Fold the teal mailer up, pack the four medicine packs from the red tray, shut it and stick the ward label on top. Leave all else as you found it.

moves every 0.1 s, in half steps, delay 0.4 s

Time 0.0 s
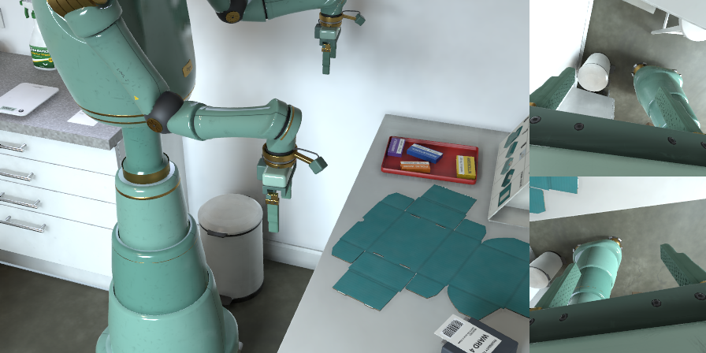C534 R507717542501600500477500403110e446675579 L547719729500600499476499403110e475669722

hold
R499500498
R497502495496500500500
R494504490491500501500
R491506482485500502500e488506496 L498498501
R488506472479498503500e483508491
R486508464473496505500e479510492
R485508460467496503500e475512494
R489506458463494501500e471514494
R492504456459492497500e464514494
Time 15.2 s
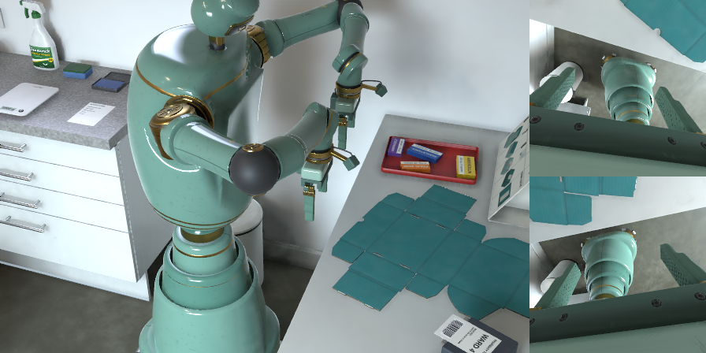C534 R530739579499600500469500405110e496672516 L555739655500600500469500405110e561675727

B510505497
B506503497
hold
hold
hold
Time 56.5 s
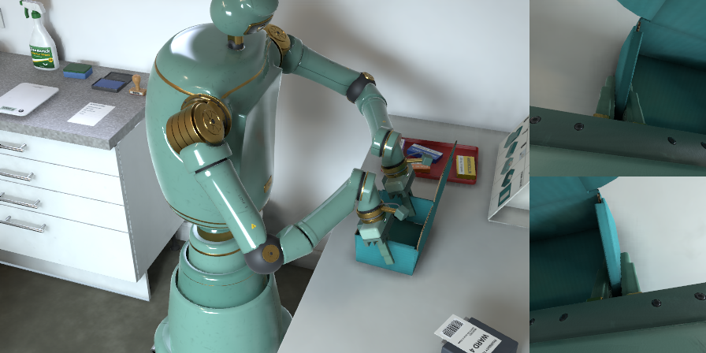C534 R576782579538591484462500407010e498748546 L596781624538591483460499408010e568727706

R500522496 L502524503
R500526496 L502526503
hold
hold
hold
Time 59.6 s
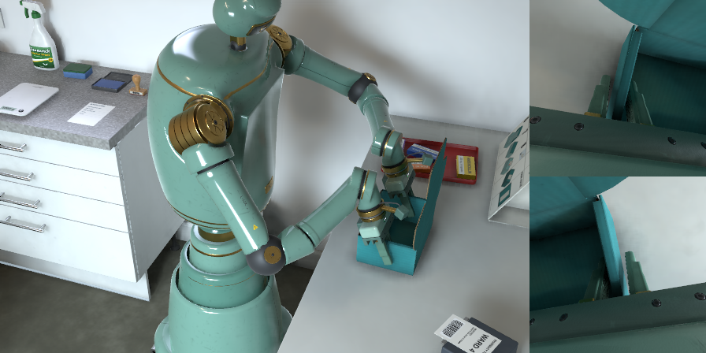C534 R574776579537591484460500408022e499748547 L595776625537591484460500408022e569725707

R507504503520500544500e556432473 L499504491520500544500
R504510502518500538500e542444480 L499512494515500537500
R498518504512500523500e521470488 L495520499509500523500
R498524504e502490492 L495524499
R498524501 L497526499501500502500
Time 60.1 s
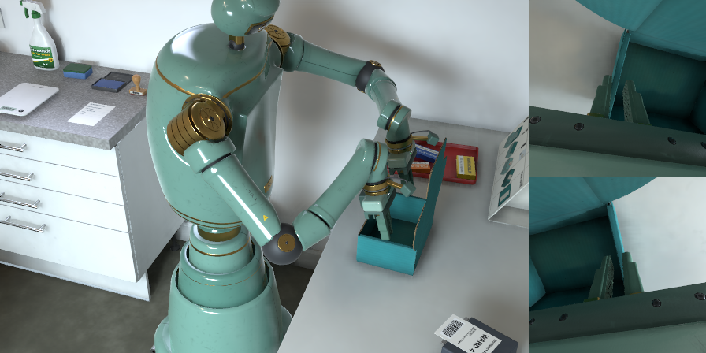C534 R573764581517598492460499408000e511737544 L592764625516598493460500408000e574715701

R500520500 L500520500
R500524500 L500524500
R499528498 L501528502
R499528498
hold
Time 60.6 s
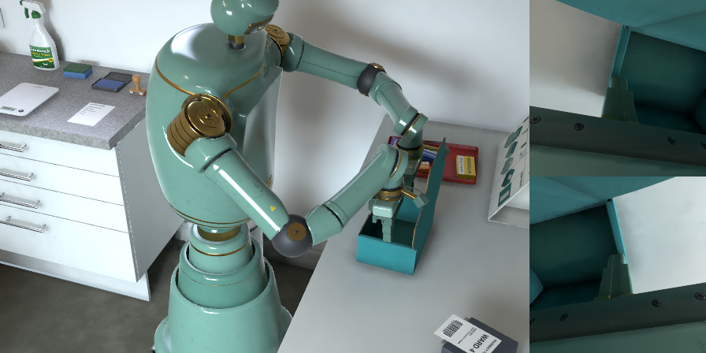C534 R573767582507600496460500408000e513733543 L592768625507600497460500408000e574716698

hold
hold
hold
R492482495 L502486511
R482440490502502503500 L500450523
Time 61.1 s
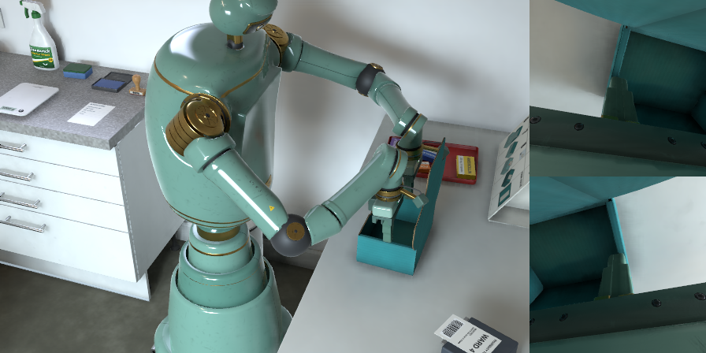C534 R573767582507600496461500408000e513733543 L592768625507600497460500408000e574716697

R461412477e500418430 L507434551499496498500
R433412470504502502500e482414420 L504448577499496498540
R416422461503500505500 L518472596500494496540
R413434456504500507500 L537490601499492491540
R408438452505502509500 L556502602496490486540
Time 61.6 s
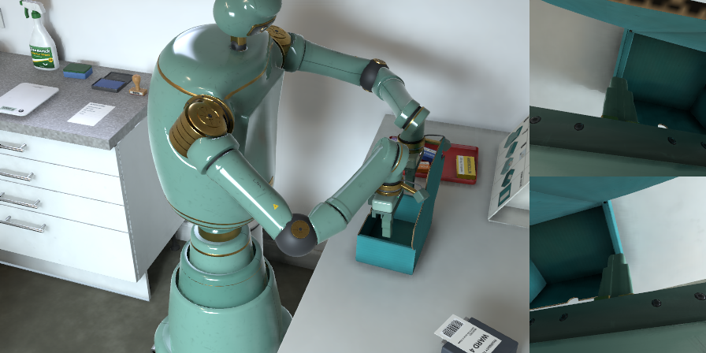C534 R569758579506600497460499408000e514724535 L592761630507600497461500408000e576711703

R411440456503502510500 L566508598495488484540
R441462472 L572512592495488484529
R478486490e488492491 L577516589495490484500
Re501506502 L582522586496492486500
L585526580497494488500
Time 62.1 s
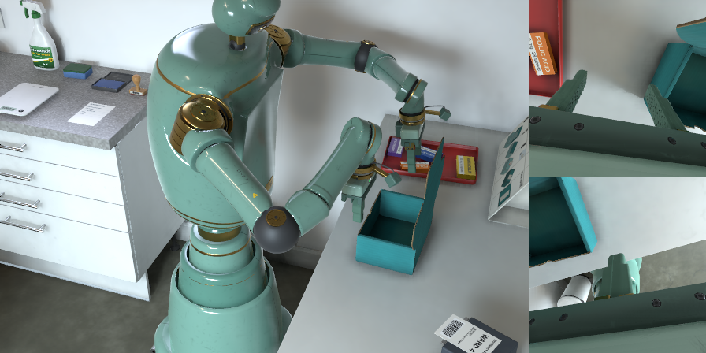C534 R547740568502600500459500409000e501706515 L603758655516599495468501405098e570709726

R497500499 L586530574497494488500
L585532572498494489500
L585534572497494490500
L580532567497496490500
L551518542
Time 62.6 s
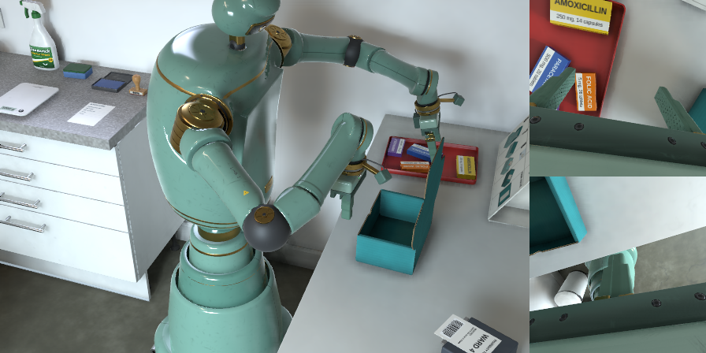C534 R544738566500600500459500409000e499705514 L624764677527596493475500403110e563710737

L518506515500498496500
hold
hold
hold
hold
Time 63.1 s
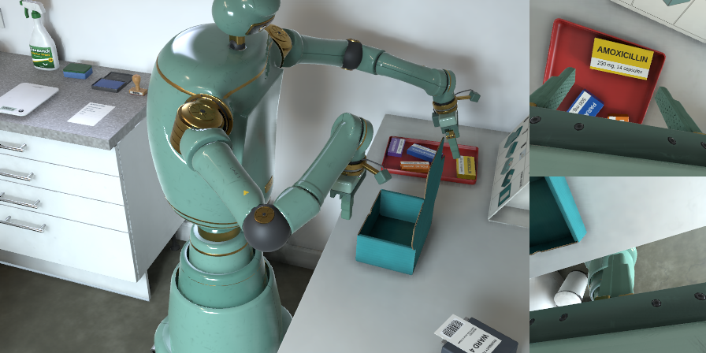C534 R544738566500600500459500409000e499705514 L640770690533594492478500402110e563713736

L499500498
R497498502 L498500497
hold
L499498498
R499500498 L500498500
hold
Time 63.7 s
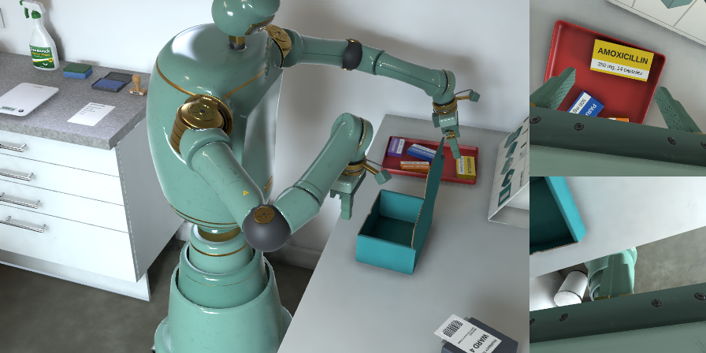C534 R544738567500600500459500409000e499704514 L640770690534594493479500402110e563713736

L507508496
L520524490
L528538488
L529542490
L522540494
L514538496
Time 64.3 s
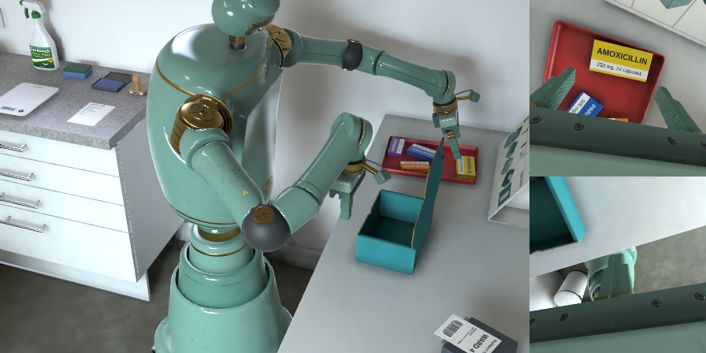C534 R544738567500600500459500409000e499704514 L641771689534594492478500402110e564714733

L509536499
L506534499
L503524501
L500512500
hold
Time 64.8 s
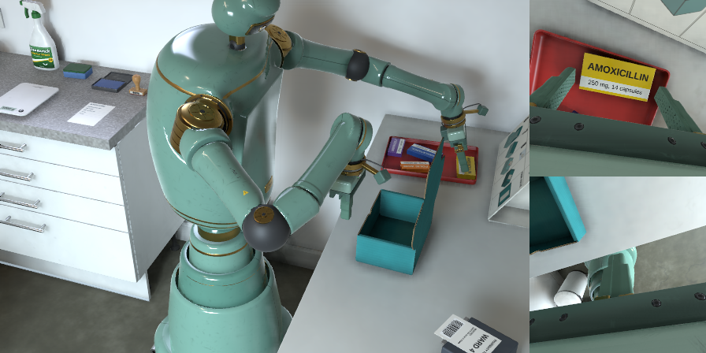C534 R544738566500600500459500409000e499704514 L647782687533594492479500402110e566719725

hold
L498498501500500500478
hold
hold
hold
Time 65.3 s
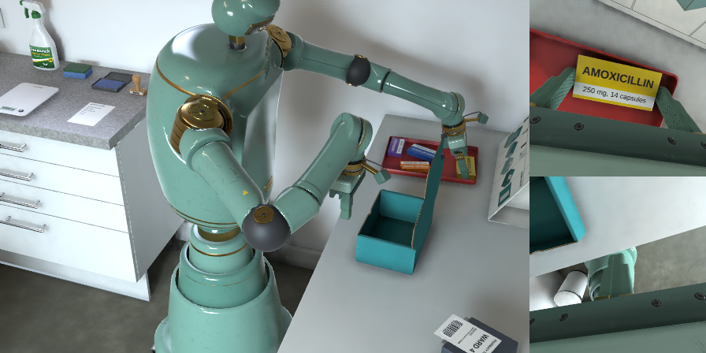C534 R544738566500600500459500409000e499704514 L648786686534594492479500402110e566720724

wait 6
L493460500
L484424496
L469408488500502500500
L456414477501506502500
L442426465501508502500
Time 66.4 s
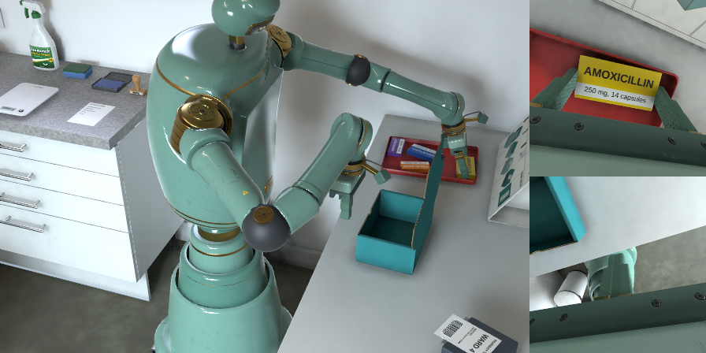C534 R544738566500600500459500409000e499704514 L648786687534594492479500402102e566719725

L428440457499510503500
L416460453499510503500
L406474449499510503500
L403484444501510502500
L406488440500510500500
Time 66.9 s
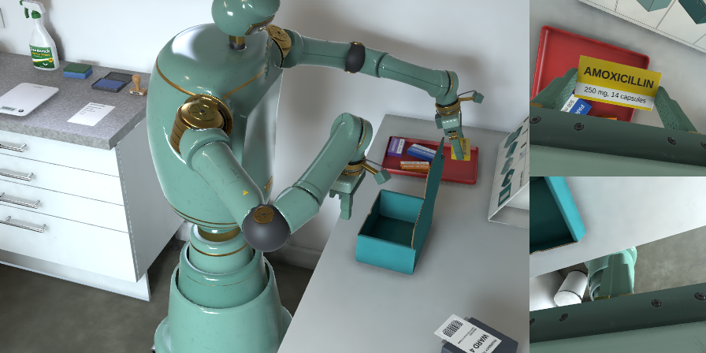C534 R544738566500600500459500409000e499704514 L637765681534594492475501403102e564712735

L411490432498510501500
L417492424499510503500
L427496413501508502500
L433498407500508500500
L438500404500506500500
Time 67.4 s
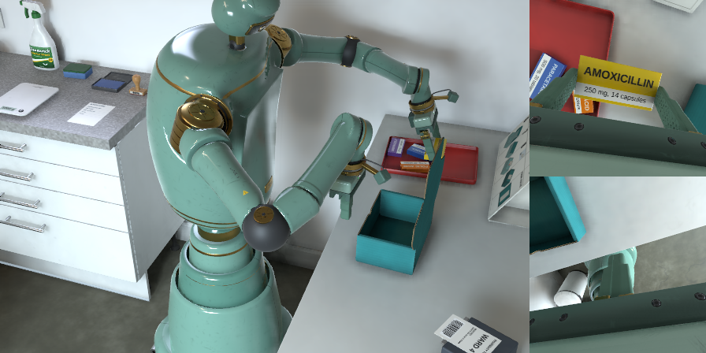C534 R544738566500600500459500409000e499704514 L613759667533594489466500406102e562711737

L444500403498506501500
L451502399
L459502396
L465504395
L466504392
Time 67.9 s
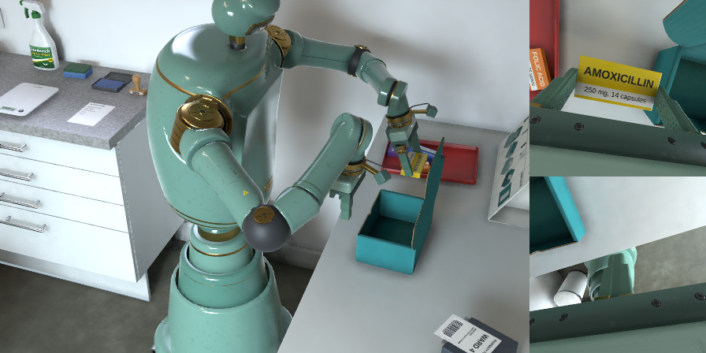C534 R544738566500600500459499409000e499704514 L596758644532594487460500408102e570715720

L467504394
L468504400
L481502437
L493500476
L500498500
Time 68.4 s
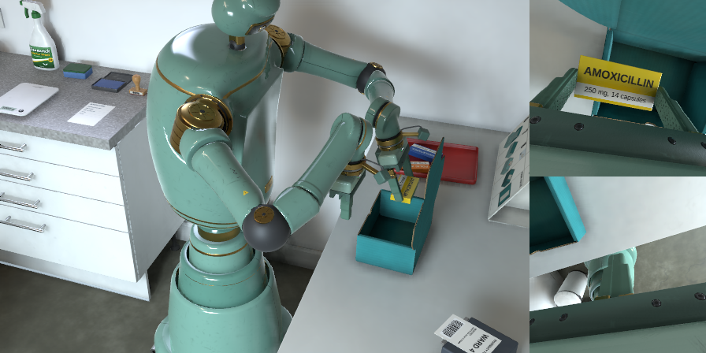C534 R544738566500600500459499409000e499704514 L586759616531594486459500409102e574717693

hold
hold
hold
L501536490
L503574482
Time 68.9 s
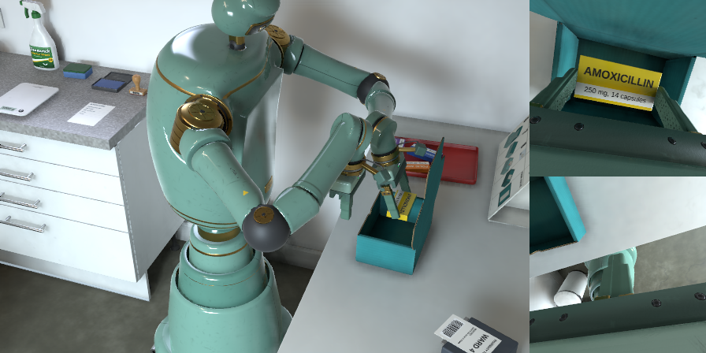C534 R544738567500600500459499409000e499704514 L583760605531594486459500409102e574717685

L503596482
L501596490
L499588498499502498500
L498572501499502498514
L498542501500500500500
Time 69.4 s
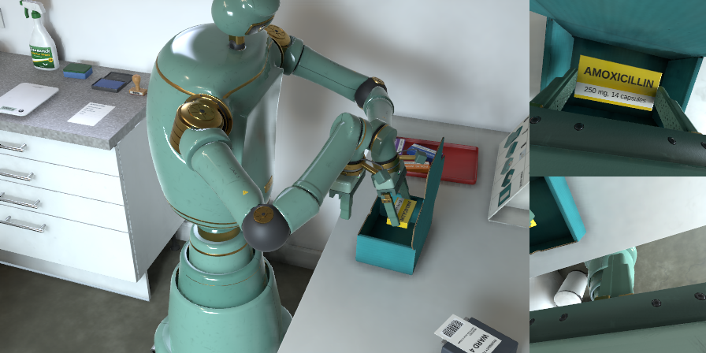C534 R544738566500600500459500409000e499704514 L583769602531594486459500409102e570724682

hold
hold
L500494500
L497454502
L495410503
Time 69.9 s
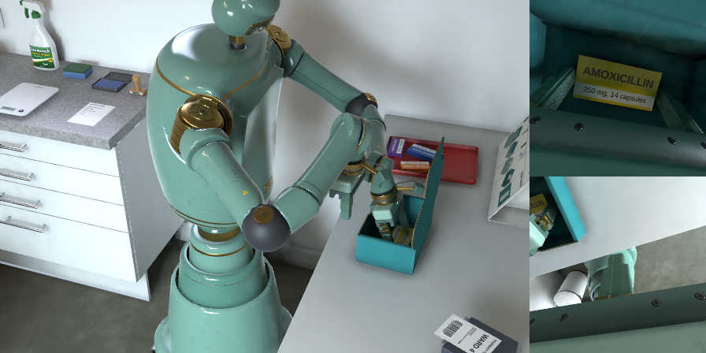C534 R544738566500600500459500409000e499704514 L584787601531594486459500409110e566731682

L495392508501500502500
L500398519502500503500
L507424543503500510500
L515448568508500516500
L522470592511500522500
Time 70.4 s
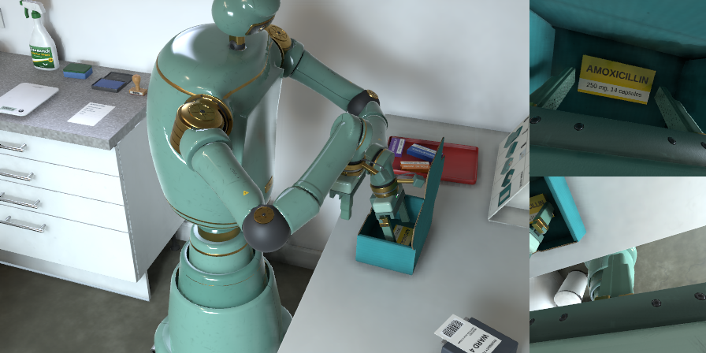C534 R544738566500600500459500409000e499704514 L583775602531594486459500409110e570725683

L527482607513500525500
L530488613514498527500
L530490613513500525464
L533492610511500522500
L536494611508502516500
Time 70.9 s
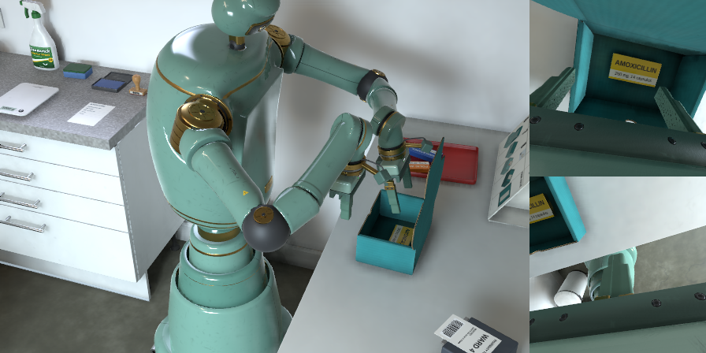C534 R544738566500600500459500409000e499705514 L586760618519598491458500409110e575715698

L541498611504504511500e481494577
L545500610503506505500e475498575
L545502606503506501500e472498570
L543502607502506499500
L539508607502508499500
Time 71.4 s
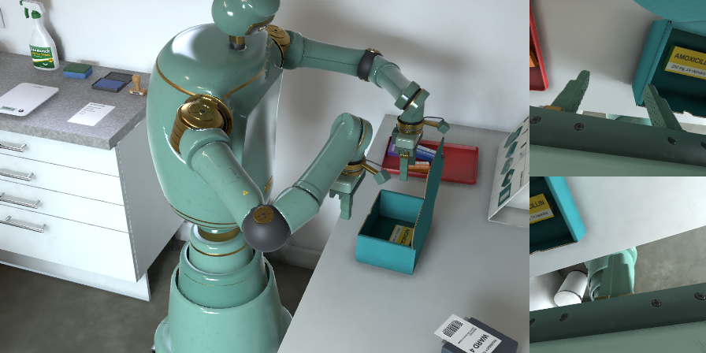C534 R544738566500600500459500409000e499704514 L595758647501600499457500410074e572710719

L534514608500510500500
L529520606500512500500
L527524607502512499500
L525528608502514499500
L524528607502514499500
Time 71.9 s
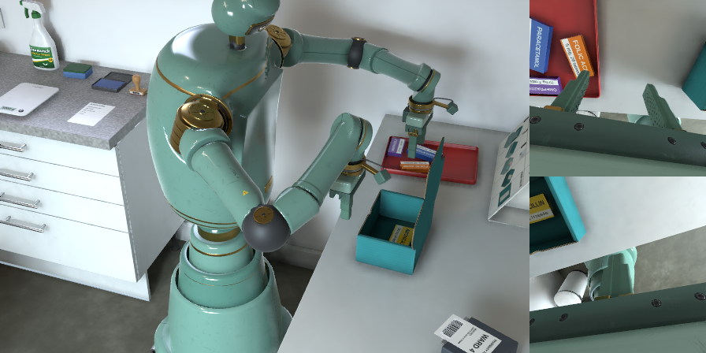C534 R544738566500600500459500409000e499704514 L606760675500600499451500413074e563709737

L523528608502514499500
L521526602500514500500
L513516564
L504504523
L501498502502500499500
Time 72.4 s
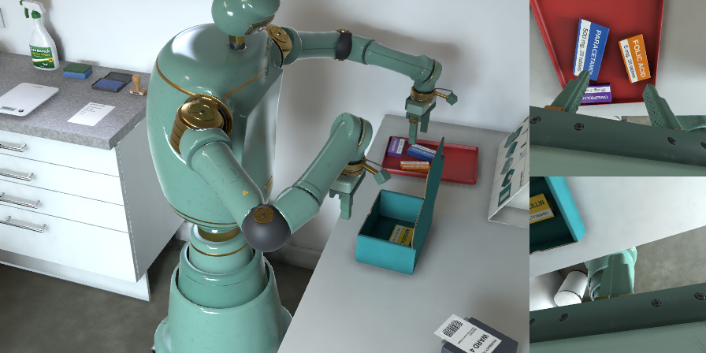C534 R544738567500600500459500409000e499704514 L613767703500600500441500419074e554708748

hold
L502502496502500499496
L515522482500500500500
L527542467
L526552466
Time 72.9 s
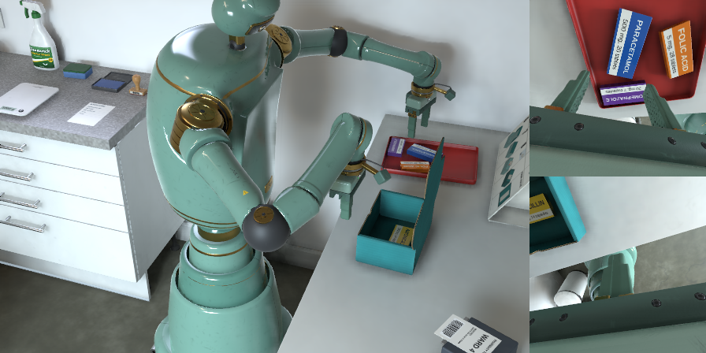C534 R544738566500600500459500409000e499704514 L616770714500600500437500422074e552708750

L519554477
L509552488
L502546496
L500528500
hold
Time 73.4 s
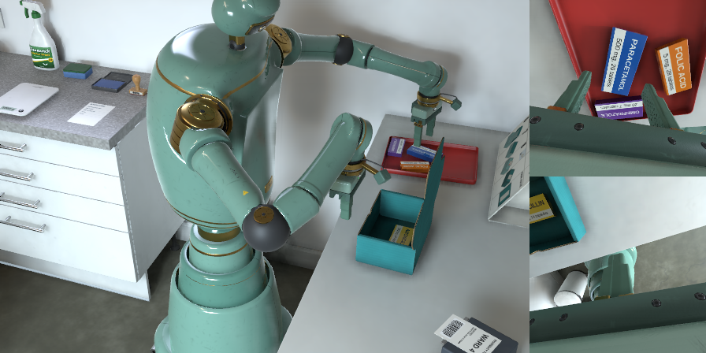C534 R544738566500600500459500409000e499704514 L620779709499600500437499422070e557714742

hold
L500498500500500500465
hold
hold
hold
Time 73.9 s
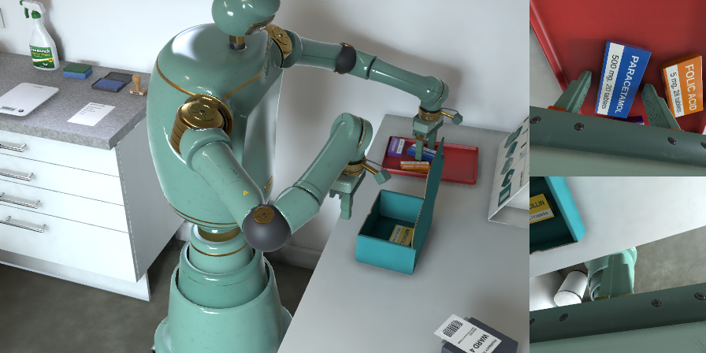C534 R544738566500600500459500409000e499704514 L621787708500600500437500422070e557717740

hold
hold
L497462495
L493426488
L487408475500496500500
L480410458500492500500
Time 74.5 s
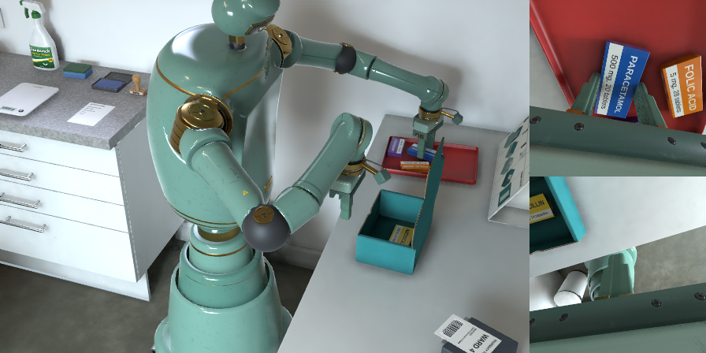C534 R544738566500600500459500409000e499704514 L621787708500600500437500422046e558718740

L473424439500490500500
L466440425501488502500
L461458411499486503500
L456472403498484501500
L453484398498484501500
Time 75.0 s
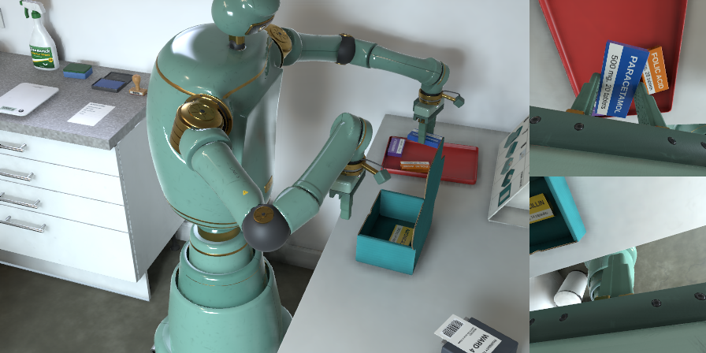C534 R544738566500600500459500409000e499704514 L618766700501600500441501419046e559710743

L453488398500486500500
L454490397500488500500
L453494395498492501500
L454496397498494501500
L453496398498494501500e527510428
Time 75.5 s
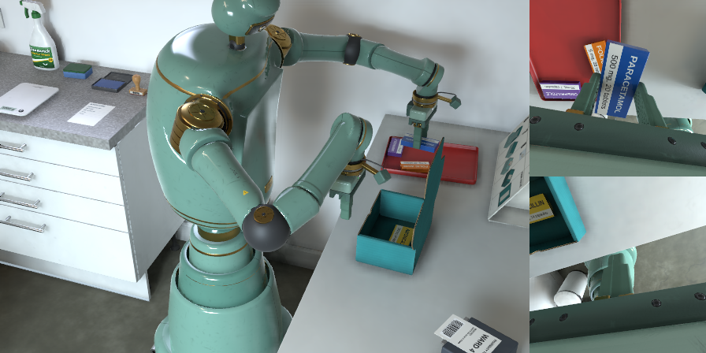C534 R544738566500600500459499409000e499704514 L607759675500600500452501412046e565709734

L453498395
L459500396500498500500
L462502394500498500500
L464504393
L467506394e503510403
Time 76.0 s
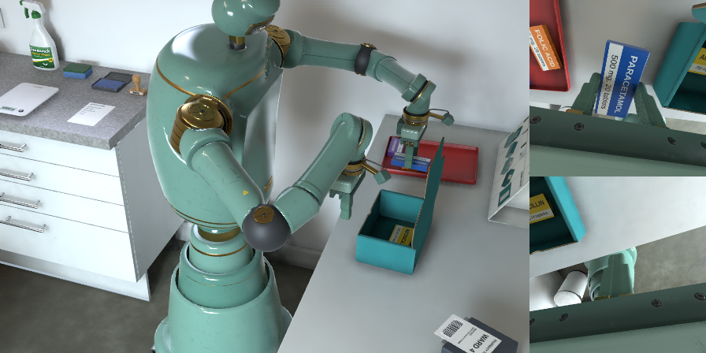C534 R544738566500600500459499409000e499704514 L595758647500600500458500409046e573711716

L469506393
L469506393
L470506399
L481504437
L494500478
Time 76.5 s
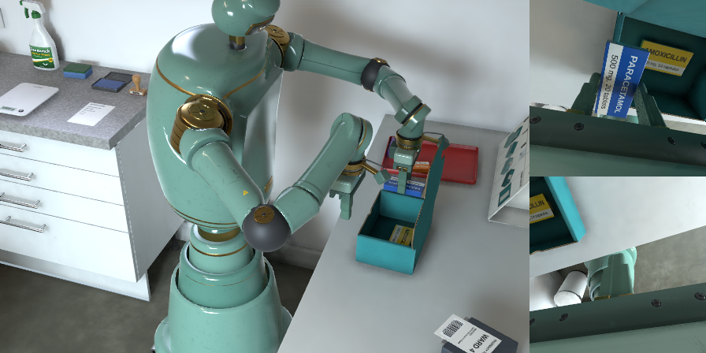C534 R544738566500600500459499409000e499704514 L586760619499600501459500409046e576711691

L500498500
hold
L499504498
L501532490
L504562484
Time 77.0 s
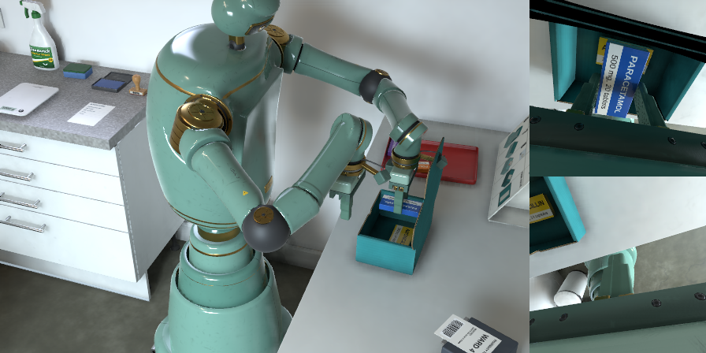C534 R544738567500600500459500409000e499704514 L582761605500600500459500409046e574711677

L502578485
L501578490499500498500e474550488
L500570496e477546493
L500558500499500498516
L501534502
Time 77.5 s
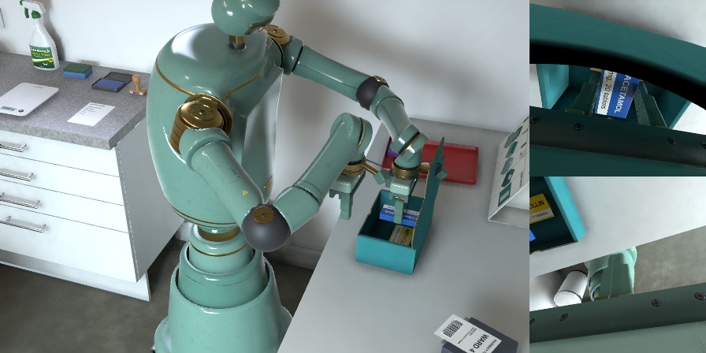C534 R544738566500600500459500409000e499704514 L583771602499600501459500409046e571717674

hold
L498500501
L498492501
L497454502
L493414504
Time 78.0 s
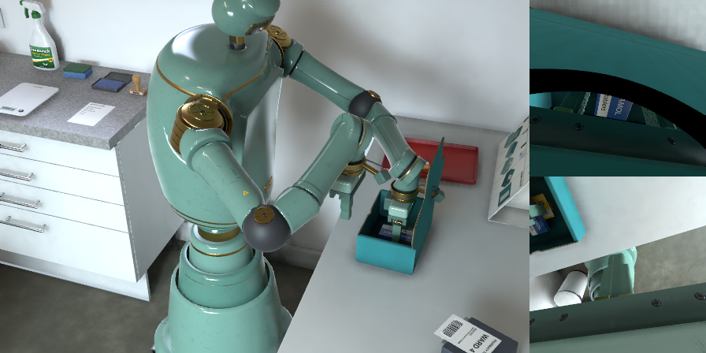C534 R544738566500600500459500409000e499704514 L583783602500600500459500409062e567724673

L495400515
L500412531
L510438555
L519462579
L527478596
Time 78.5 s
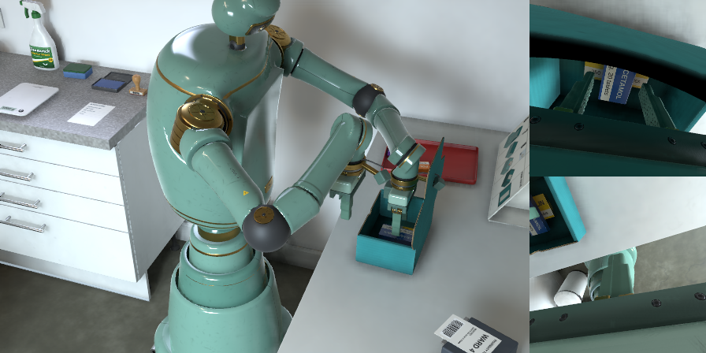C534 R544738566500600500459500409000e499704514 L582769603501600500459500409062e572717675

L530486605e506496599
L531490610e498500602
L532492609501504502540
L534494608501510502540
L536496607501518502521
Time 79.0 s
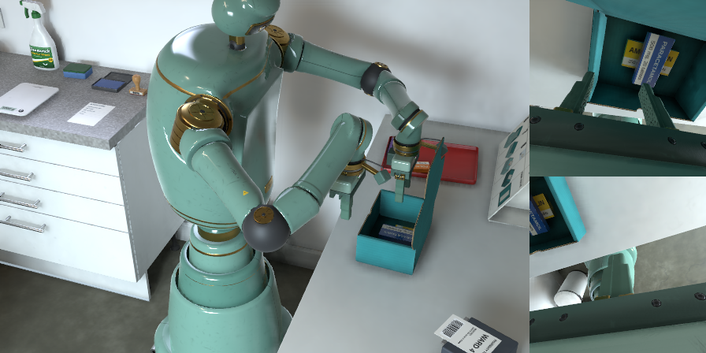C534 R544738566500600500459500409000e499704514 L587759624501600500459500409062e576712696

L539500607503528501500
L540502606503536501500e471506576
L538508603502544499500
L536514600502550499500
L530520596503558501500
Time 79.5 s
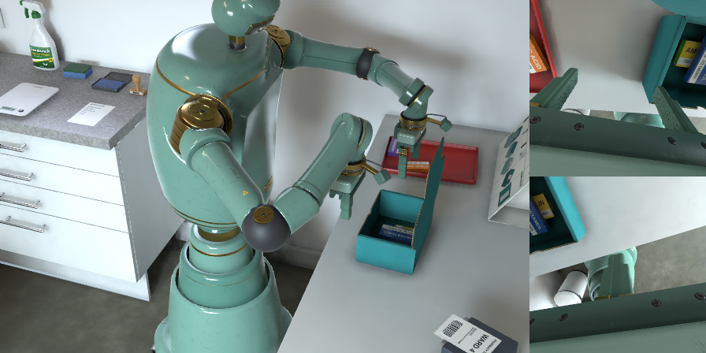C534 R544738566500600500459500409000e499704514 L596758652500600499447500415103e572711720

L526524594503566501500
L524528591502572499500
L524530591500572500500
L524530591500572500500
L521528585502568499500
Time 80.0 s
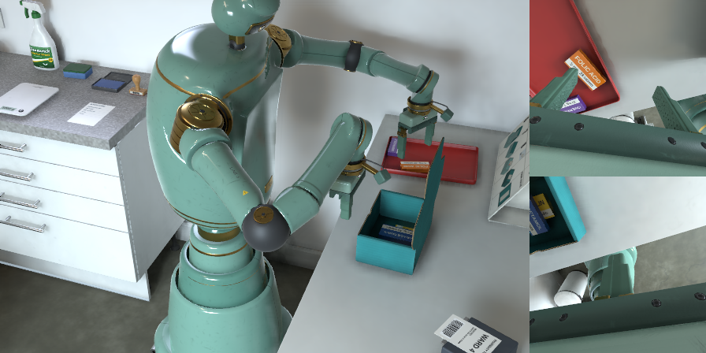C534 R544738566500600500459500409000e499704514 L605763677500600500414500450103e562713736

L511516554502544499500
L505504520
hold
hold
hold
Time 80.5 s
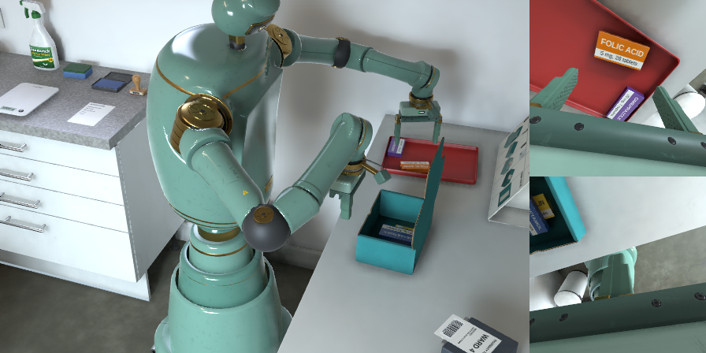C534 R544738567500600500459500409000e499704514 L611770698500600500400500505103e555714745

hold
L497522476e502522485
L496544454
R500500500 L496556454
L499554471
L498552485
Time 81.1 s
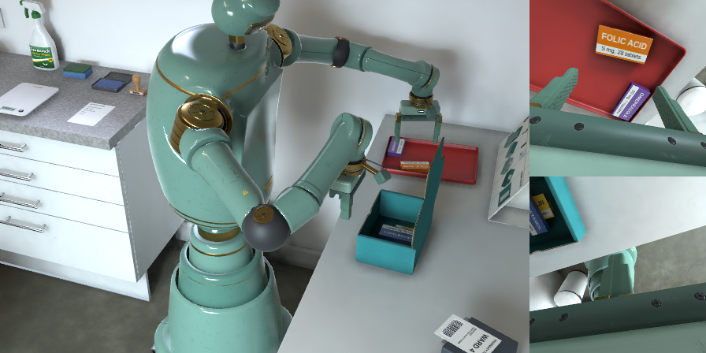C534 R544738567500600500459500409000e499704514 L611770698500600500400500506103e555716744

L498546497
L498528501
hold
hold
L500498500500500500466
